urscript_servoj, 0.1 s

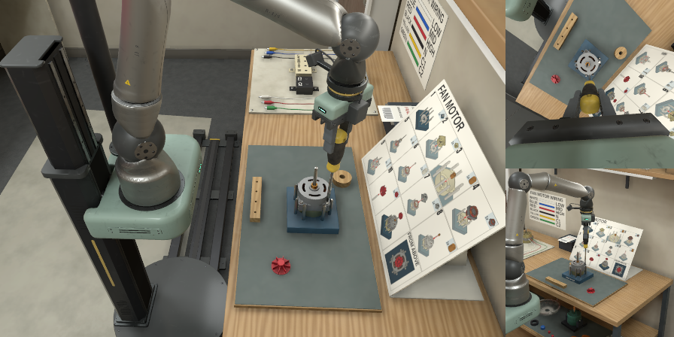R joints -30 10 -45 103 8 71 -150, 468 -76 261, -1 2 -100, 74 67 1, 31. Torso joints 469. Base. Camera 342 -717 802, -5 72 -69, 100 5 -2
servoj([-0.5158, 0.1740, -0.7891, 1.7923, 0.1474, 1.2435, -2.6264])
rq_move(183)
set_torso([0.469])
set_base([0.000, 0.000, 0.0000])

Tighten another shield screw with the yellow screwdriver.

servoj([-0.5148, 0.1750, -0.7891, 1.7904, 0.1474, 1.2449, -2.6270])
rq_move(205)
set_base([0.000, 0.000, 0.0002])
